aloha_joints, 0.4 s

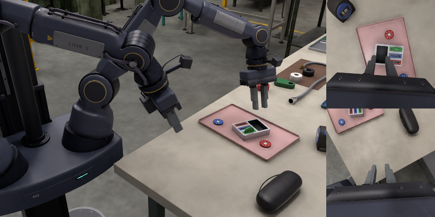R joints -65 46 -20 75 14 55 147, 387 241 187, 10 39 -91, 97 -25 0, 22. L joints 47 22 -17 75 19 63 94, 359 627 95, 33 -10 -94, -27 -96 1, 24. Torso joints 440. Camera 926 -205 638, -69 52 -50, 61 80 0
[0.827, 0.386, -0.291, 1.307, 0.325, 1.103, 1.637, 0.22, -1.134, 0.802, -0.349, 1.314, 0.250, 0.961, 2.574, 0.20, 0.440]

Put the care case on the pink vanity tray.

[0.801, 0.301, -0.303, 1.337, 0.294, 1.157, 1.665, 0.22, -1.134, 0.803, -0.349, 1.312, 0.251, 0.962, 2.574, 0.20, 0.440]
